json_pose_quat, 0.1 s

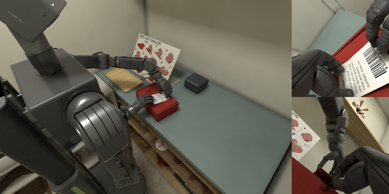R 425 -5 878, 90 -16 -41, 40 -7 91, 8, tips 13 30 103, 17 50 105, 3 51 104, -11 48 102, -22 49 91. L 520 -25 868, 14 -1 -99, 0 100 -1, 38, tips 13 -14 104, 18 -64 105, 3 -65 105, -11 -65 102, -23 -67 92. Base. Camera 25 -458 1488, 45 56 -70, 74 -67 -6
{"right": {"position": [0.425, -0.005, 0.878], "rotation": [0.418, 0.644, 0.538, 0.349], "gripper": 0.008, "thumb": [0.013, 0.030, 0.103], "index": [0.017, 0.050, 0.105], "middle": [0.003, 0.051, 0.104], "ring": [-0.011, 0.048, 0.102], "little": [-0.022, 0.049, 0.091]}, "left": {"position": [0.520, -0.025, 0.868], "rotation": [0.070, -0.003, 0.998, -0.004], "gripper": 0.038, "thumb": [0.013, -0.014, 0.104], "index": [0.018, -0.064, 0.105], "middle": [0.003, -0.065, 0.105], "ring": [-0.011, -0.065, 0.102], "little": [-0.023, -0.067, 0.092]}, "base": [0.000, 0.000, 0.000]}

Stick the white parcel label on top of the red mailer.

{"right": {"position": [0.393, 0.001, 0.882], "gripper": 0.023, "thumb": [0.013, 0.019, 0.104], "index": [0.017, 0.060, 0.105], "middle": [0.003, 0.060, 0.105], "ring": [-0.011, 0.061, 0.102], "little": [-0.023, 0.060, 0.091]}, "left": {"position": [0.519, -0.023, 0.868], "rotation": [0.069, -0.002, 0.998, -0.001], "thumb": [0.012, -0.015, 0.104], "index": [0.018, -0.065, 0.105]}}
